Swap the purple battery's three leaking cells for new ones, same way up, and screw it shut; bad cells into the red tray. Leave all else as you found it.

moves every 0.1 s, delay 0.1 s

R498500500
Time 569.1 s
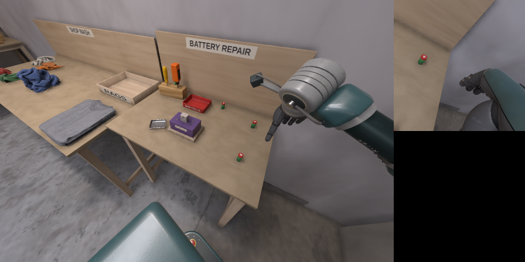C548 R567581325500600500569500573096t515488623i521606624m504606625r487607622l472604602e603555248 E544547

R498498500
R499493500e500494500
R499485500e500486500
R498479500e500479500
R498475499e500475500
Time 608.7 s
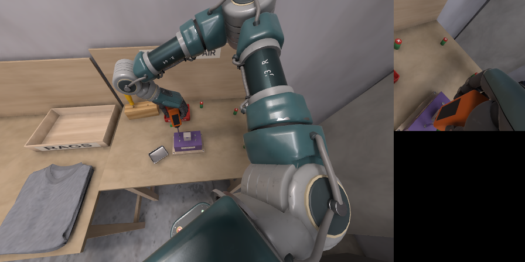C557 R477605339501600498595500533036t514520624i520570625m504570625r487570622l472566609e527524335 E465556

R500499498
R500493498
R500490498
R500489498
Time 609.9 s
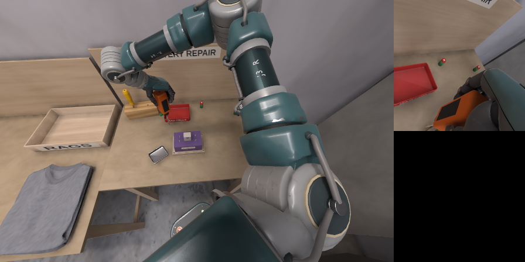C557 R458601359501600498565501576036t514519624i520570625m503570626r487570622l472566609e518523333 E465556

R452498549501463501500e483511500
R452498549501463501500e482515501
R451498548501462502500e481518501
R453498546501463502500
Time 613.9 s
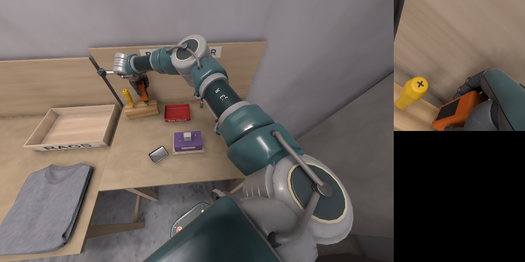C557 R423621393501600499481501598040t515517625i521571625m504572626r487571622l472567609e499548332 E465556

R500484497t500499500i500502500m500502500r500503500l500503500
R501473497t500496499i500506500m500505500r500506500l500507500
R501464497t500493499i500510500m500510500r500510500l500514500
R505458494t500490500i500515500m500514500r500514500l500519500
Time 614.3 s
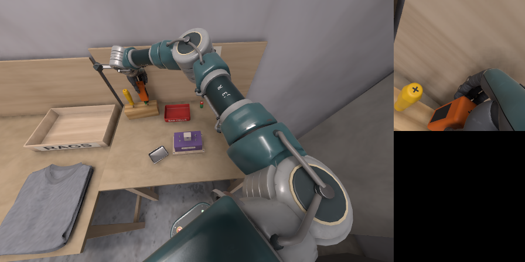C557 R423611393501600500481500598050t515513624i521578625m504577626r487578622l472575610e501542332 E465556

R509460490t500490500i500514500m500513499r500513500l500517499
R511470488500501500500i500508500
R509482489
R505493493t500499500
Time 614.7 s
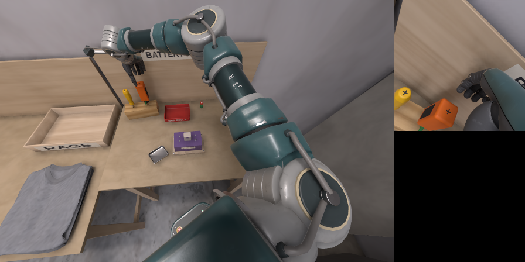C557 R427599390501600500482500598072t515503624i521591626m503590625r487590622l472591609e507534333 E465556

hold
hold
hold
hold
hold
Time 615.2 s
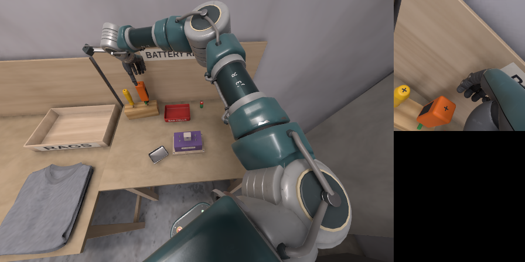C557 R427598390501600500482501598072t515503624i521591626m503590625r487590622l472591609e508533333 E465556

Rm501499500
Rt500497500i498504500m500488498r500494499l501500500
Rt500491500i496510500m501469484r501471490l502482502
Rt500487499i495513498m502457461r502453467l506455490
Rt500488499i496510498m502469456r502460452l507449464
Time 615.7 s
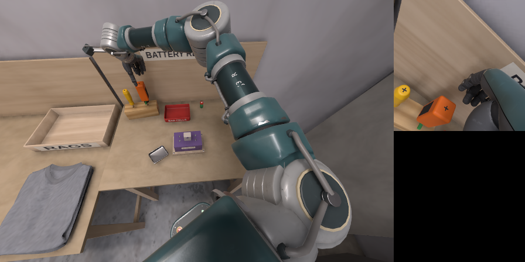C557 R427598390501600500482501598071t515497624i518599626m504566615r488570616l474579611e508533333 E465556

Rm502486469r502481458l503470451
Rl500494464
R500499498m500499495l499503484
Rr500500498l500501496
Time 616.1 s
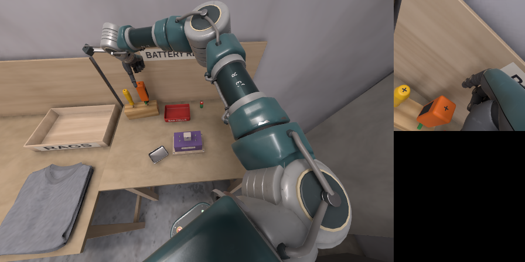C557 R427598390501600500482501598072t515488623i515606624m506543576r490540568l478539561e508533333 E465556

R503499496t500510502i500495502r500500498l501500498
R507499492t500516502i500489502
R517499483500501500500t500515501i500489501
R528499474t500510500i500488500e530486504
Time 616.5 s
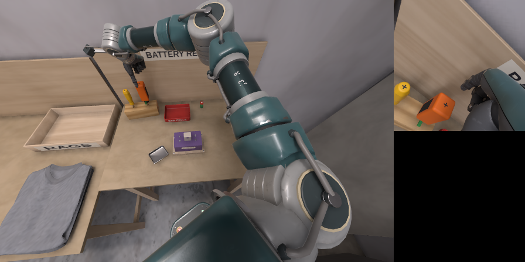C557 R431598387501600500482501598052t515502625i515595626m506543574r490540566l479539559e513531334 E465556

R538500465500502500500t500509500i500489500e540483503
R545500458500502500500t500512500i500488500e546483501
R548503454500502500500t500505500i500493500
R549509454t500510499i500490500m500500499r500500499l500500499
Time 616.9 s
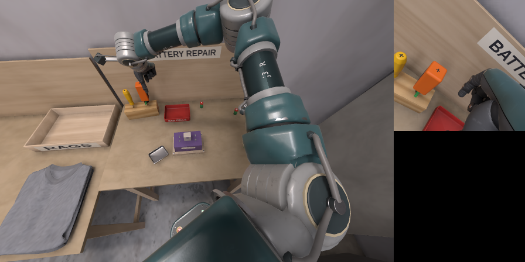C557 R448599371500600500484500599034t515513625i515582625m506543574r490540566l479539559e531525335 E465556

R549519454499502499500t500499500i500498500m500501500r500501500l500500501
R549530454499502499500t500502500i500497500m500500501e542517501
R549538454500503499500t501510498i501488498m500500499r500500499l500500499e539527502
R550544455t501524495i502475495m500500497r500500497l501500497e538534501
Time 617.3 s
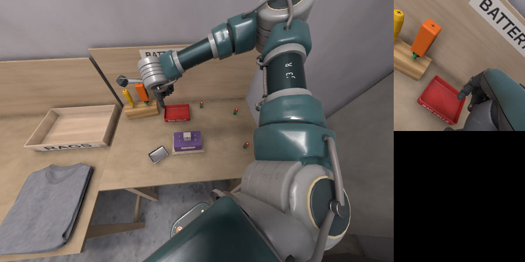C557 R468609353500600500487500599027t515518624i516575625m506544574r490541566l479539560e549530335 E465556

R546544457499502500500t499499500i499502500m501500500r500499500l501500500e536538500
R541544461499502500500m500500502r500500501l500500501e528537498
R532543469t499486502m500500502e522536498
R521541479e512534498
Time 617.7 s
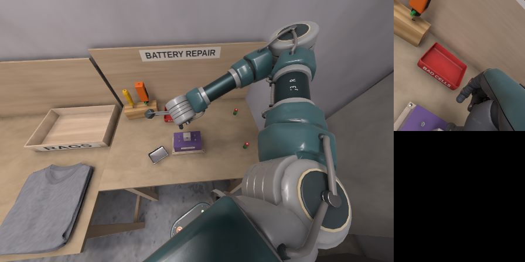C557 R485627337499600500490500599027t514518624i515576625m506544574r490540566l479539559e560545335 E465556

R511533488
R504523494
R500512498
hold
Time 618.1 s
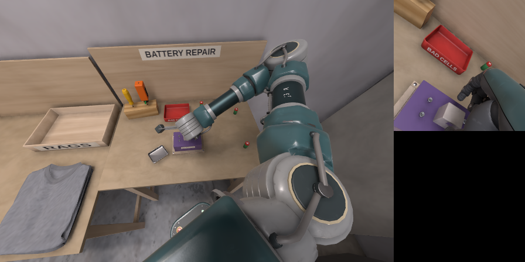C557 R488637334500600499490501599029t515516624i515577625m506544574r490540566l479539559e560551335 E465556

hold
hold
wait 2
R499500500
hold
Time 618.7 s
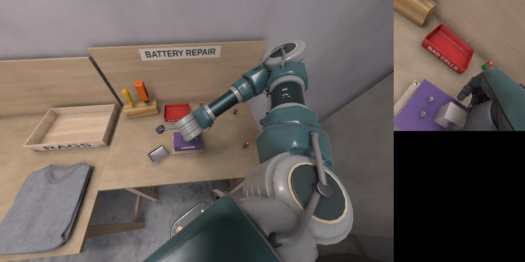C557 R488637334500600499490501599029t515516624i515577625m506544574r490540566l479539559e560551335 E465556

hold
hold
R500503495501501500500
R499506492501501499500
R499505493
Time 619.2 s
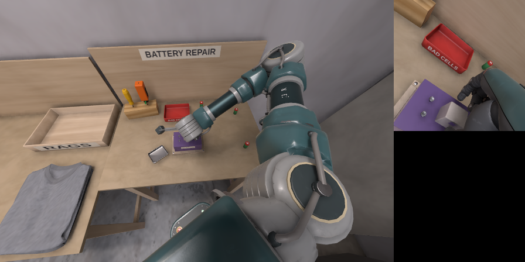C557 R488638334500600500490500600029t515516624i515577625m506544574r490540566l479539559e560552335 E465556

R499502497
hold
hold
hold
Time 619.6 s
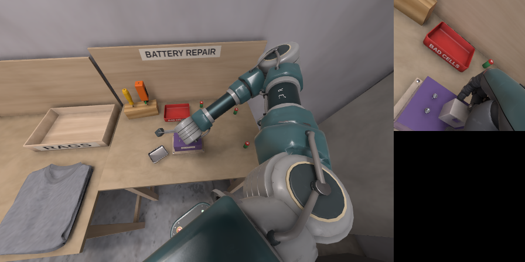C557 R488639333501600500490500600029t515516624i515577625m506544574r490540566l479539559e558553336 E465556

hold
Rt500505500i500495500
hold
Rt500505500i500495500
Rt500504500i500495500
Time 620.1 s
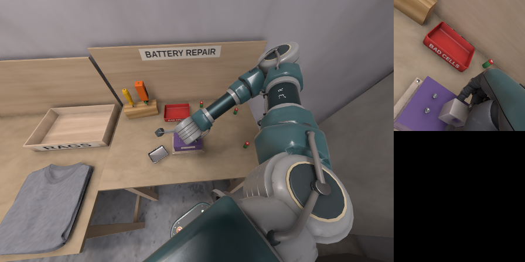C557 R488639333501600500490500600022t515521624i515572625m506543574r490540566l479539559e558553336 E465556

Rt500504500i500495500
Rt500504500i500495500
Rt500504500i500495500
Rt500504500i500495500
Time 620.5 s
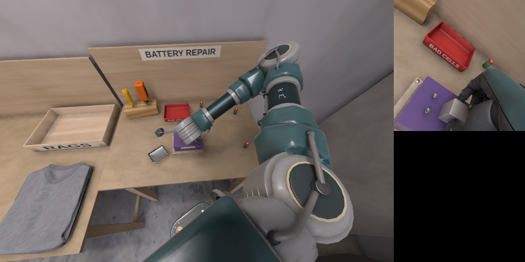C557 R488639333501600500490500600015t515525624i515567625m506543574r490540566l479539559e558553336 E465556

Rt500504500i500495500
Rt500502499i500497499
Rt501508498i501492497m500500498r500500498l500500499
Rt501514496i502486495m500500497r500500497l501500497
R500498498t501516496i502486496m500500497
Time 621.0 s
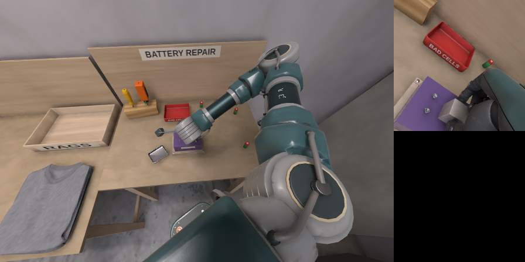C557 R488639333501600500490500600012t515526624i515564625m506544573r490540565l478539559e558553336 E465556

R500496498m500500497r500500497l501501497
R500494499m500500497r500500497
R499493499i502486496m500500497l500500498
R499493499m500500497r500500497l500500498
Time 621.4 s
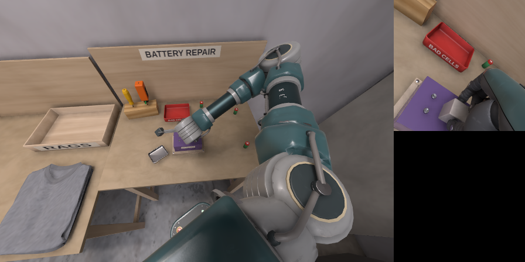C557 R488638333501600500490500600012t515527624i515564625m507544570r490540562l479540555e559552336 E465556

R499493498
R500494498m500500497r500501497l500501498
hold
Rm500500497l500501498
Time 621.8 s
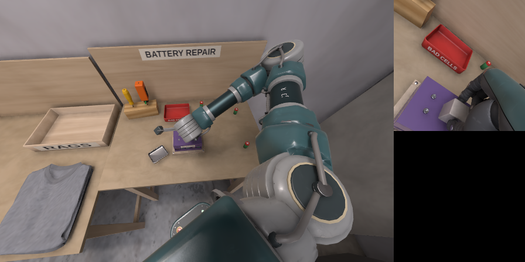C557 R488636333501600500490500600012t515527624i515564625m507544566r490541558l479540553e559551335 E465556

Rr499501499
hold
Rm500501499l500501499
Rr500501499
R499500498
hold
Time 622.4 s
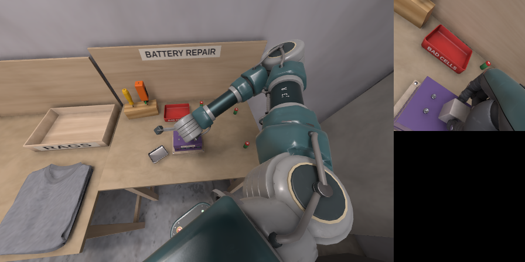C557 R488636333501600500490500600012t515527624i515564625m507545563r490542556l478542551e559551335 E465556

hold
hold
R500491498
R501481499
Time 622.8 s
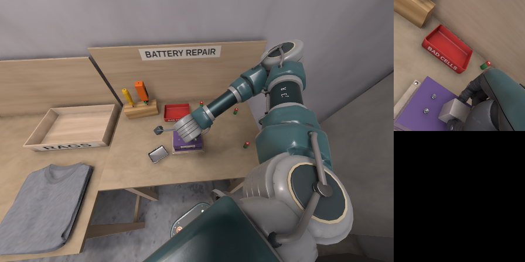C557 R488636333501600500490500600012t515527624i515564625m507545563r490542556l478542551e559551335 E465556

R502469501
R505462504e521482491
R511469512e527486487
R517483520e534494484
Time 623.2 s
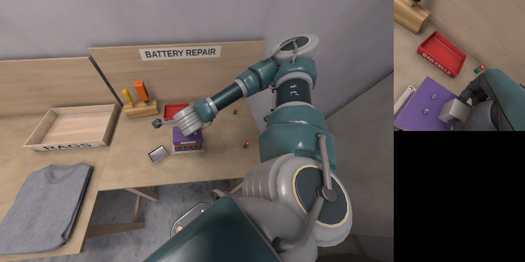C557 R489625334500600500491500600012t515527624i515564625m507545563r490542556l478542551e564546333 E465556

R524501530
R529513537e540516478
R533524540
R533530541500500501500
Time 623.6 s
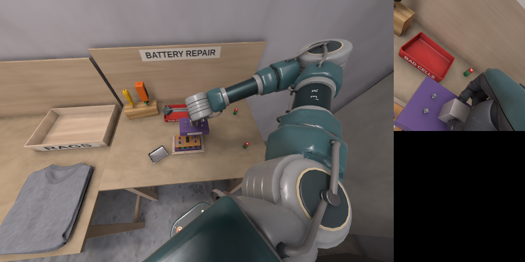C557 R500626348501600500490500600012t515527624i515564625m507545563r490542556l478542551e582550324 E465556

R530533538
R526533533
R520533524501500500500
R514531517
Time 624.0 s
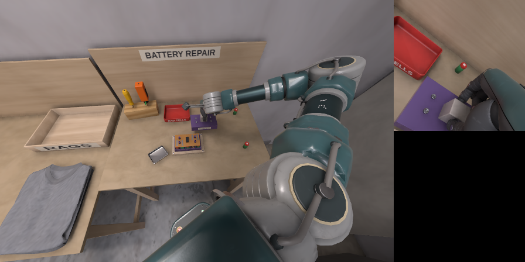C557 R512640364500600499490501600012t515527624i515564625m507545563r490542556l478542551e586554321 E465556

R507524508
R503516502
R500507499
hold
